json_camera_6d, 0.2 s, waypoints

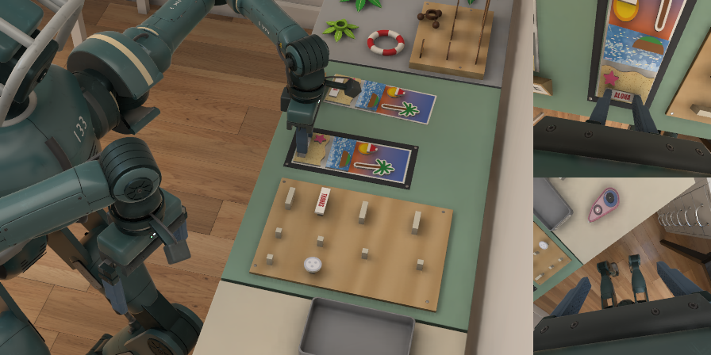R -158 131 1200, 1 67 74, -60 60 -53, 110. L 73 -74 1703, 1 67 74, -25 72 -65, 34. Base. Camera 1234, -2 -67 -74
{"right": {"position": [-0.158, 0.131, 1.200], "rotation": [0.797, 0.440, -0.413, -0.604, 0.597, -0.528], "gripper": 0.110}, "left": {"position": [0.073, -0.074, 1.703], "rotation": [0.968, 0.181, -0.176, -0.252, 0.721, -0.645], "gripper": 0.034}, "base": [0.000, 0.000, 0.000]}

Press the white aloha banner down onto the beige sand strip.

{"right": {"position": [-0.158, 0.131, 1.200], "rotation": [0.797, 0.440, -0.414, -0.604, 0.597, -0.528], "gripper": 0.110}, "left": {"position": [0.073, -0.073, 1.704], "rotation": [0.968, 0.181, -0.176, -0.252, 0.721, -0.645], "gripper": 0.034}, "base": [0.000, 0.000, 0.000]}
